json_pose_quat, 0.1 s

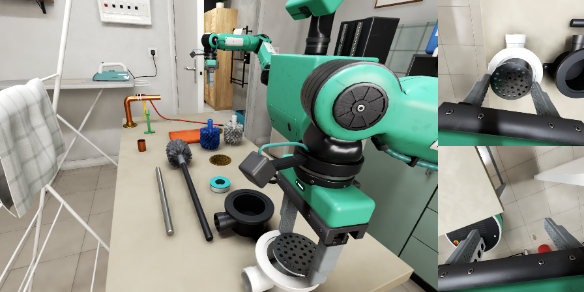R 355 -455 972, 0 0 -100, 0 -100 0, 110. L 357 536 891, 1 0 -100, 3 -100 0, 69. Camera 511 723 1139, -17 -89 -41, -99 17 3
{"right": {"position": [0.355, -0.455, 0.972], "rotation": [0.001, -1.000, 0.000, 0.001], "gripper": 0.110}, "left": {"position": [0.357, 0.536, 0.891], "rotation": [0.000, 1.000, 0.014, 0.006], "gripper": 0.069}}

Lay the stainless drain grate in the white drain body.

{"left": {"position": [0.360, 0.534, 0.890], "gripper": 0.062}}
